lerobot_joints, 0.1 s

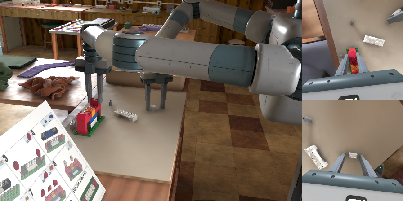R joints 102 35 -119 116 -91 65 132, 529 -168 30, 0 1 -100, -80 -60 0, 58. L joints 92 3 -95 55 94 -87 -34, 737 -16 96, 0 0 -100, -100 -7 0, 30. Torso joints 631. Base. Camera 254 974 580, 23 -89 -41, -96 -26 3
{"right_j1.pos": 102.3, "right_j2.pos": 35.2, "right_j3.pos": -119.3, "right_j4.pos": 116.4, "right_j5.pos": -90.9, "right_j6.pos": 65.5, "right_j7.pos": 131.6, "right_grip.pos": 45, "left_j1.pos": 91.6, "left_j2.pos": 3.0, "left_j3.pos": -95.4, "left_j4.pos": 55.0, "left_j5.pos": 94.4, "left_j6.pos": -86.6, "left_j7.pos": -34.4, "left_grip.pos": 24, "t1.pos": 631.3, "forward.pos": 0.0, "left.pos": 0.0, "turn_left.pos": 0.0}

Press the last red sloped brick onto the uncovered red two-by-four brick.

{"right_j1.pos": 102.3, "right_j2.pos": 35.2, "right_j3.pos": -119.3, "right_j4.pos": 116.4, "right_j5.pos": -90.8, "right_j6.pos": 65.5, "right_j7.pos": 131.6, "right_grip.pos": 45, "left_j1.pos": 91.6, "left_j2.pos": 3.3, "left_j3.pos": -95.3, "left_j4.pos": 56.2, "left_j5.pos": 94.1, "left_j6.pos": -86.4, "left_j7.pos": -33.4, "left_grip.pos": 0, "t1.pos": 631.2, "forward.pos": 0.1, "left.pos": -0.1, "turn_left.pos": 0.0}
